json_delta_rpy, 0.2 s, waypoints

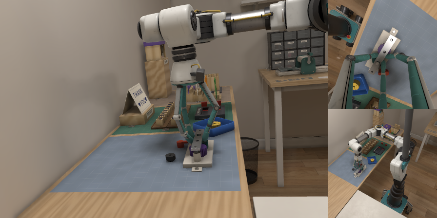R 447 90 50, -4 1 -100, 100 1 -4, 21, tips 0 -21 200, 12 10 198, -10 10 199. Camera 339 811 311, 24 -94 -23, -97 -22 -12

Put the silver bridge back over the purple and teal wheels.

{"arm": {"position": {"x": 0.0, "y": -0.8, "z": -7.9}, "rotation": {"roll": 0.0, "pitch": -0.1, "yaw": 0.0}, "grip": 0.03, "thumb": {"thumb_x": 0.0, "thumb_y": 8.4, "thumb_z": -2.5}, "index": {"index_x": -2.7, "index_y": -4.8, "index_z": -1.2}, "middle": {"middle_x": 3.3, "middle_y": -7.6, "middle_z": -2.0}}}
